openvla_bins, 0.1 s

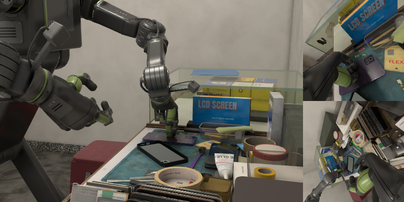R -99 -11 657, 30 -20 93, 56 83 0, 13, tips 18 27 107, 18 67 108, 6 44 74, -10 40 66, -21 39 60. L 59 104 1066, 3 98 22, -25 22 -94, 7, tips 16 -40 120, 23 -63 123, 6 -61 123, -10 -40 61, -21 -40 55. Base. Camera 349, -1 -98 -21

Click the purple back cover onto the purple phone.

128 128 128 128 128 128 36 128 128 128 128 128 128 128 128 128 128 128 128 128 128 128 128 128 128 128 128 128 74 128 128 128 128 127 129 128 127 128 128 128 128 127 127 128 128 128 128
